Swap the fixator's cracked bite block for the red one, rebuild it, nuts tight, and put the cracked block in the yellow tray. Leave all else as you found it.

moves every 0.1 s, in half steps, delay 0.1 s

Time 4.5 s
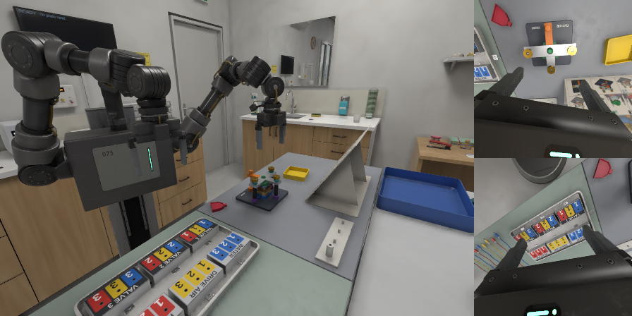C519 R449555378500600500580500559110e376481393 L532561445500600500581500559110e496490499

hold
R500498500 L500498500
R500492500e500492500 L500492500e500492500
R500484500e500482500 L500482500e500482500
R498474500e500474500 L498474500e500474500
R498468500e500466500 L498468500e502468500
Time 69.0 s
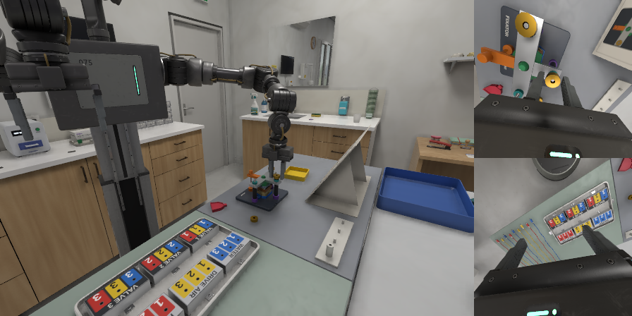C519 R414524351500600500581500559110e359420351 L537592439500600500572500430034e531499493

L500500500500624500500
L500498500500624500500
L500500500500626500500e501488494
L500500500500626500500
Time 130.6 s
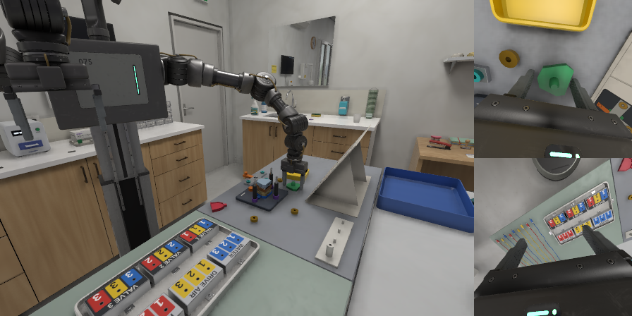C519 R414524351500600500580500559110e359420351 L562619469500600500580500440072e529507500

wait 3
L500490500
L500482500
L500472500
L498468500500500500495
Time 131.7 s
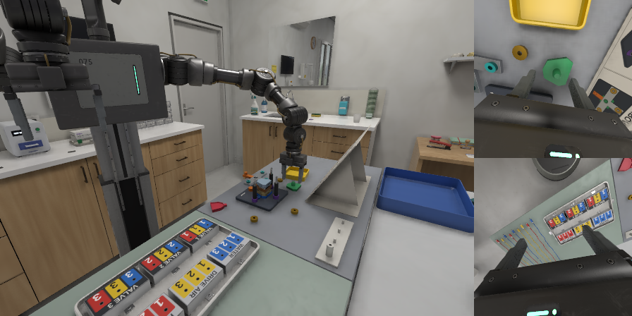C519 R414524351500600500581500559110e359420351 L559608469500600500580500440064e529500509

L413452485
L402454470
L404454452e503482497
L411456439e509486469
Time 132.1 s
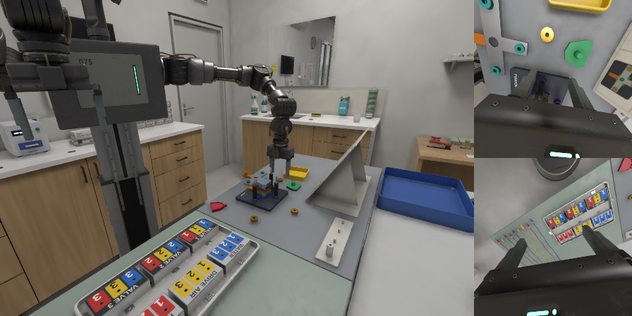C519 R414524351500600500581500559110e359420351 L541599465501600500580499440064e528495514

L429460435e512488456
L447464437
L466468449
L477474464
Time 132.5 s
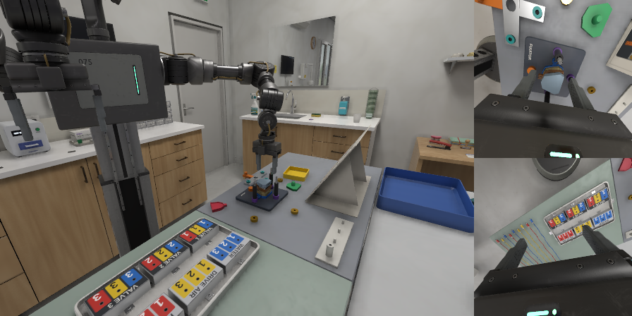C519 R414524351500600500581500559110e359420351 L527590452501600500580499440064e531493505

L488484481
L494492490
hold
L498498498
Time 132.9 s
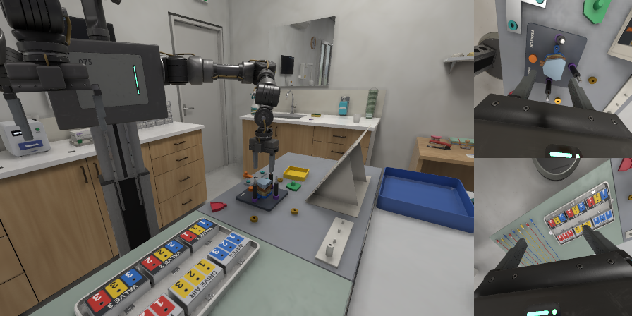C519 R414524351500600500580500559110e359420351 L525587448500600500580500440064e531493503

hold
hold
hold
L498514500
L498530498
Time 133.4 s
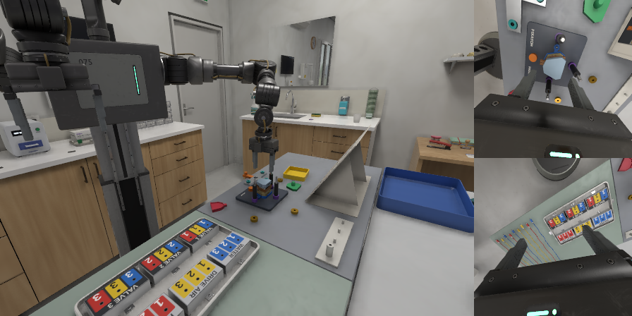C519 R414524351500600500580500559110e359420351 L525588448500600500580500440064e531493502

L498544498
L500550500
L500550500
L500546500
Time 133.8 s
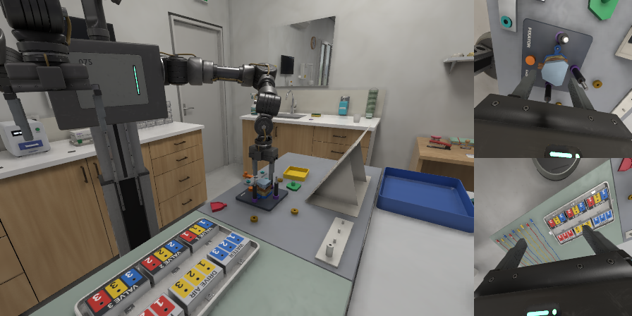C519 R414524351500600500581500559110e359420351 L524597448500600500580500440064e531496500

L500534500
L500520502500500500495
L500508500
L500504500
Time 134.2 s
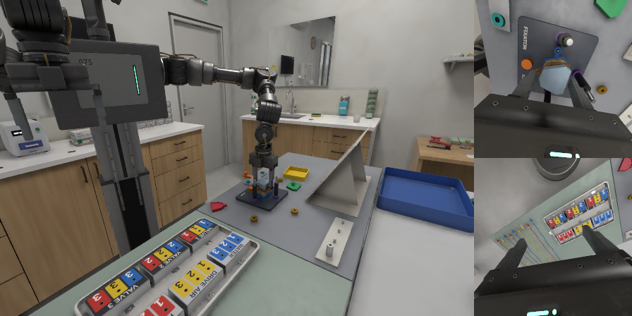C519 R414524351500600500581500559110e359420351 L525603448500600500580500440060e531500498

L498502500500500500495
hold
L500500500500500500495
L500498500
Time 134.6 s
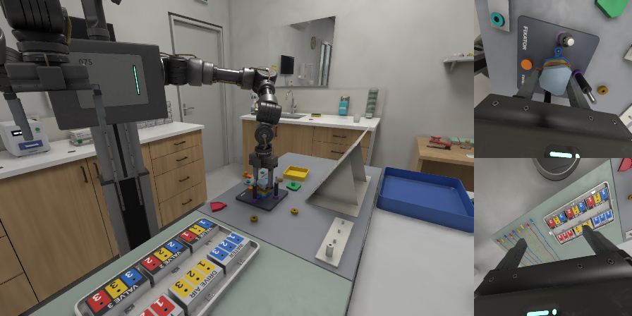C519 R414524351500600500581500559110e359420351 L524603448500600500580500440052e531501498

L500498500500500500495
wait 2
L500490500
L500480500
L500464500
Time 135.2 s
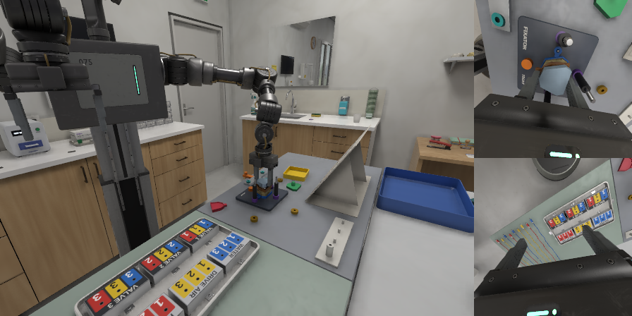C519 R414524351500600500581500559110e359420351 L525602448500600500580500440051e531500498

L498450498e502472509
L501440488e503464503
L504440474
L509454453
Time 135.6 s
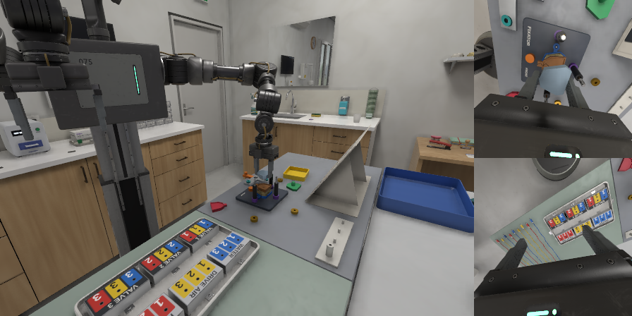C519 R414524351500600500581500559110e359420351 L525590445500600500580500440051e531494499

L513472431
L516500409
L517528395
L521554390
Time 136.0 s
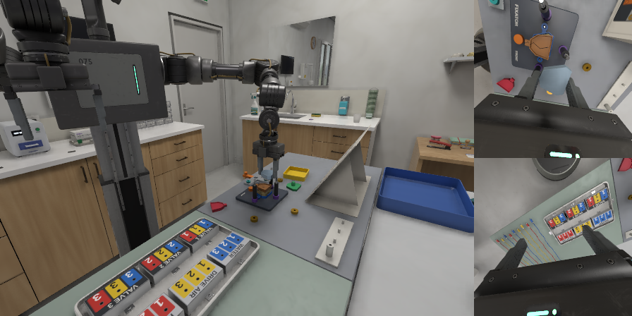C519 R414524351500600500581500559110e359420351 L528589428499600501580501440051e532494482

L521570390
L518580403e471546393
L513580423e467548409
L509572449e470546434
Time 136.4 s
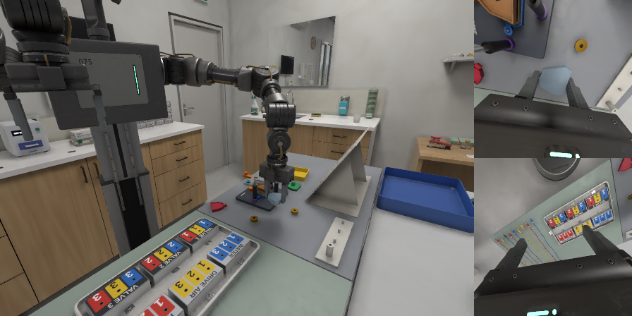C519 R414524351500600500581500559110e359420351 L531603410499600501580501440051e528502464

L505562468
L503546486
L503532497
L502518500
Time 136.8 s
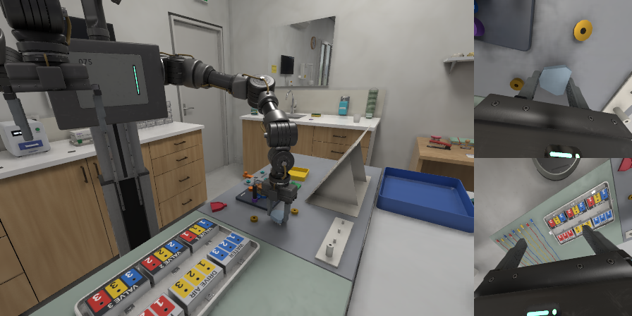C519 R414524351500600500580500559110e359420351 L533615403500600500580500440051e522511452

L500508500498500500513
hold
L500498502
hold
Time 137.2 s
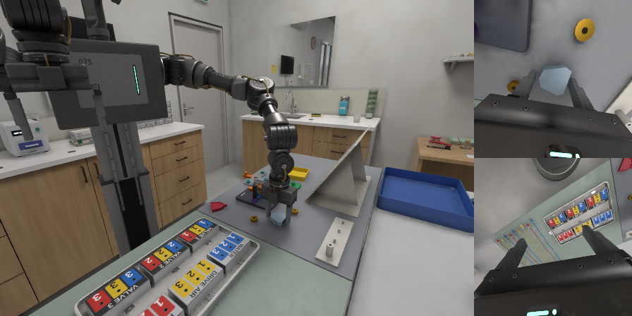C519 R414524351500600500580500559110e359420351 L532616403500600500580500440064e522512453

hold
hold
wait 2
L500490500
L500480500
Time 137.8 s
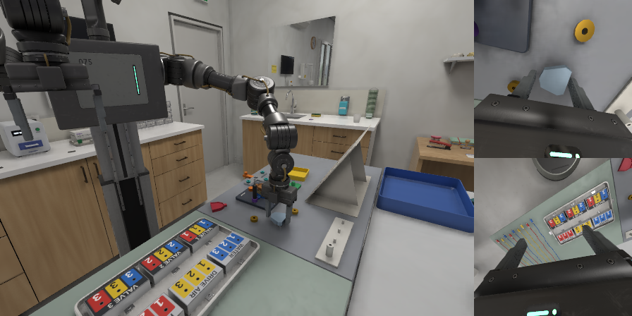C519 R414524351500600500581500559110e359420351 L533616404500600500580500440064e522511453

L500464500
L498454502500500500509
L497444512
L494438525
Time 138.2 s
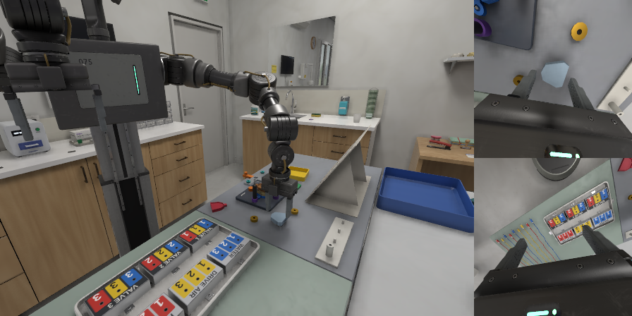C519 R414524351500600500581500559110e359420351 L532607404500600499580500440067e524506456

L491434547
L487434567e527452570
L483438586
L479446602
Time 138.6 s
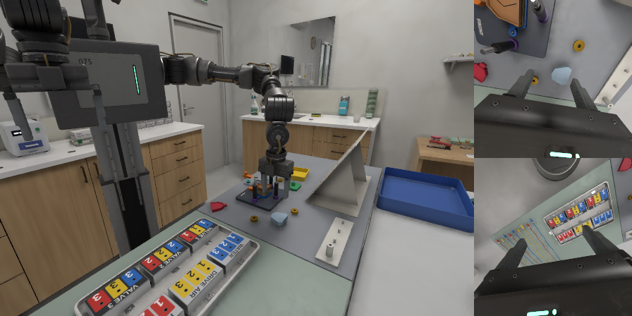C519 R414524351500600500580500559110e359420351 L530593417500600499580499440073e530496471

L477460610502500500500
L478472606
L481484594
L483492578
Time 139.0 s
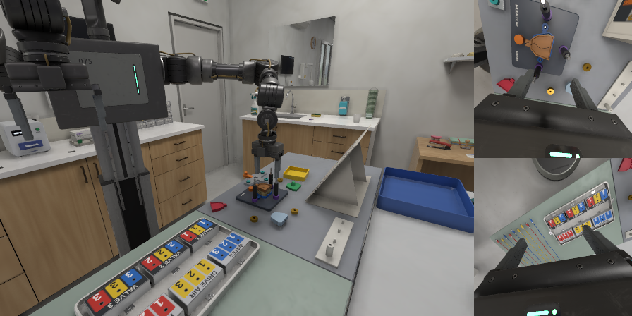C519 R414524351500600500580500559110e359420351 L526586439501600500580499440073e532493493

L487500559
L491502541
L495504523
L497504512
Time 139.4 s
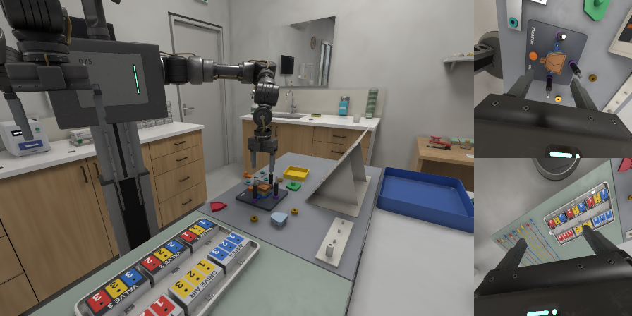C519 R414524351500600500581500559110e359420351 L524586448500600500580500440073e531493502

L499504504
hold
hold
L500500500
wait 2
L500514500500498500500
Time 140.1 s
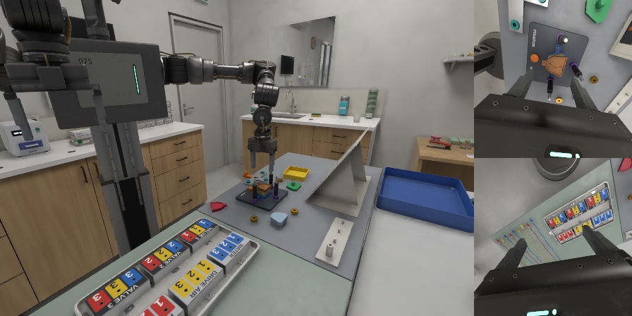C519 R414524351500600500581500559110e359420351 L524587449500600500580500440073e531493503

L498528500
L498542502
L500548500e501516488
L500552500
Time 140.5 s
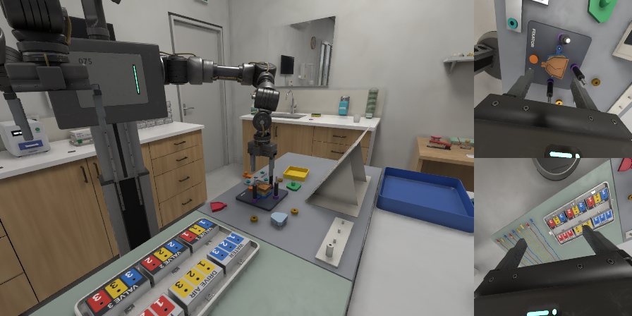C519 R414524351500600500580500559110e359420351 L523594449500600500580500440073e531496501

L500550500
L498548500
L500542500
L500530500
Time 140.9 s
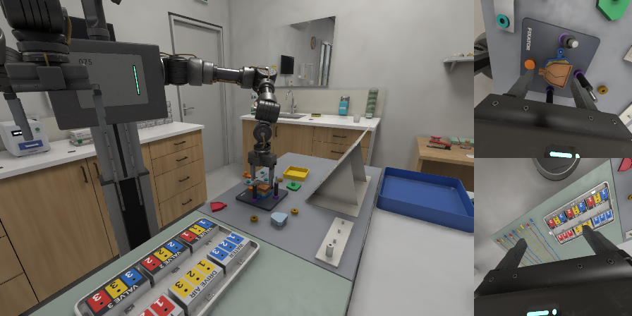C519 R414524351500600500581500559110e359420351 L523604449500600500580500440073e531501498

L500518500500500500495
L498510500
hold
L500500502500500500495
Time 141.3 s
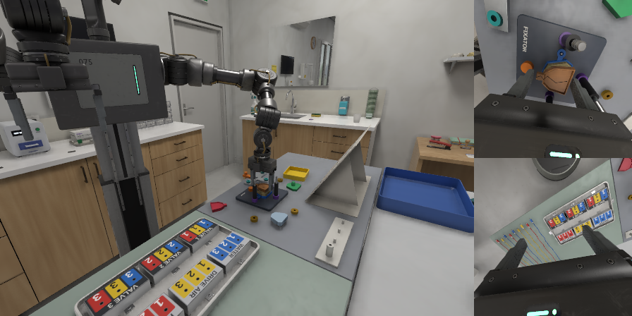C519 R414524351500600500581500559110e359420351 L523608449500600500580500440071e530503498

L500500500500500500495
L500500500500500500495
L500500500500500500495
hold
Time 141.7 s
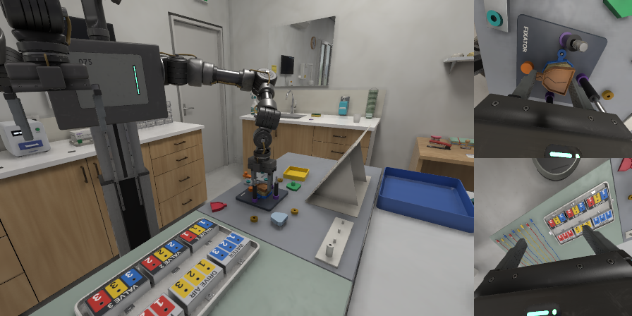C519 R414524351500600500581500559110e359420351 L523608449500600500580500440062e530503498

L500500500500500500495
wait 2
L500492500
L500482500
L500470500
L498466500
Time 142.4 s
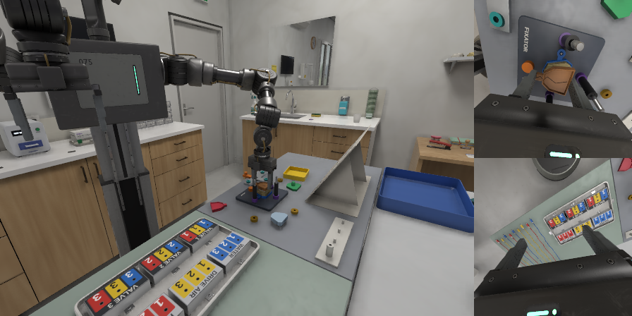C519 R414524351500600500581500559110e359420351 L523605449500600500580500440062e531501499

L487462501500504500500
L472464504500510500500
L454470504500518500500
L434480502500522500500
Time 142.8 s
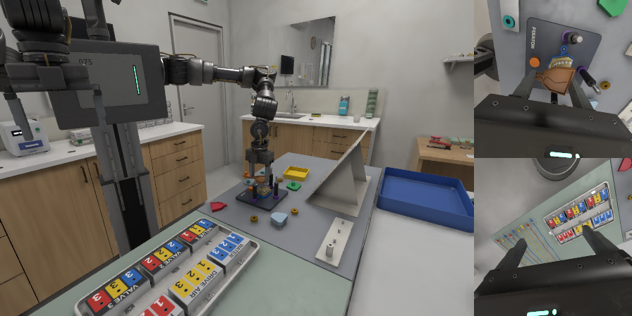C519 R414524351500600500581500559110e359420351 L518598449500600500576500435062e531498501

L416494491500524500500e504500464
L405510477500524500500
L410524451500526500500
L428534429502526502500
